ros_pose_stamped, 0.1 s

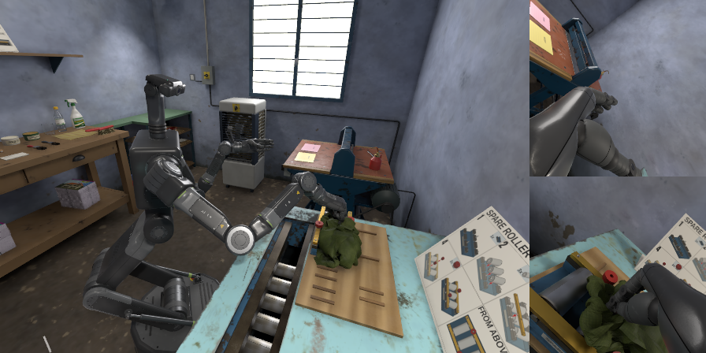R 641 -364 96, 21 -3 -98, 90 -38 21, 0, tips 13 50 123, 23 44 123, 8 55 129, -10 43 56, -22 42 51. L 522 144 259, 65 -75 10, -76 -65 4, 96, tips 15 12 123, 21 -106 124, 4 -106 125, -13 -107 122, -28 -104 102. Base. Camera 100 -1043 651, 30 86 -42, 95 -32 3
right_pose: {position: {x: 0.6414, y: -0.3644, z: 0.0961}, orientation: {x: 0.828, y: 0.550, z: 0.079, w: 0.072}}
right_gripper: {position: 0.0000}
right_thumb: {thumb_x: 0.0126, thumb_y: 0.0504, thumb_z: 0.1230}
right_index: {index_x: 0.0233, index_y: 0.0437, index_z: 0.1234}
right_middle: {middle_x: 0.0076, middle_y: 0.0545, middle_z: 0.1293}
right_ring: {ring_x: -0.0098, ring_y: 0.0431, ring_z: 0.0559}
right_little: {little_x: -0.0219, little_y: 0.0422, little_z: 0.0509}
left_pose: {position: {x: 0.5221, y: 0.1436, z: 0.2591}, orientation: {x: 0.616, y: -0.266, z: 0.668, w: 0.322}}
left_gripper: {position: 0.0960}
left_thumb: {thumb_x: 0.0150, thumb_y: 0.0120, thumb_z: 0.1231}
left_index: {index_x: 0.0211, index_y: -0.1057, index_z: 0.1242}
left_middle: {middle_x: 0.0040, middle_y: -0.1062, middle_z: 0.1253}
left_ring: {ring_x: -0.0126, ring_y: -0.1069, ring_z: 0.1215}
left_little: {little_x: -0.0281, little_y: -0.1044, little_z: 0.1022}
base: {forward: 0.0000, left: 0.0000, turn_left: 0.000}

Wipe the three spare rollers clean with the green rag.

right_pose: {position: {x: 0.6262, y: -0.4120, z: 0.0932}, orientation: {x: 0.829, y: 0.550, z: 0.076, w: 0.069}}
right_gripper: {position: 0.0004}
right_thumb: {thumb_x: 0.0163, thumb_y: 0.0638, thumb_z: 0.1175}
right_index: {index_x: 0.0211, index_y: 0.0388, index_z: 0.1214}
right_middle: {middle_x: 0.0052, middle_y: 0.0378, middle_z: 0.1205}
right_ring: {ring_x: -0.0099, ring_y: 0.0432, ring_z: 0.0553}
right_little: {little_x: -0.0215, little_y: 0.0422, little_z: 0.0509}
left_pose: {position: {x: 0.5230, y: 0.1429, z: 0.2587}, orientation: {x: 0.616, y: -0.266, z: 0.668, w: 0.322}}
base: {forward: 0.0001, left: 0.0001, turn_left: 0.000}
